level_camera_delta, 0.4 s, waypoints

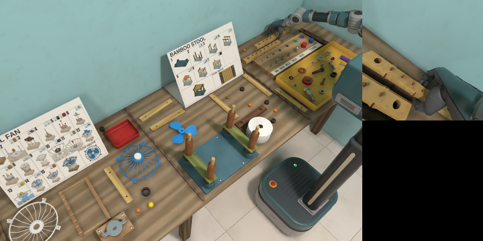R 592 1162 1557, 0 100 0, -62 0 79, 44, tips 15 17 124, 24 76 125, 6 76 125, -10 40 66, -21 39 60. Base. Camera 1181, 0 80 61, 100 0 0

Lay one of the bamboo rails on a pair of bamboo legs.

R500499500500498500490t500505500i500495500m500495500r500500500l500500500 B500500500
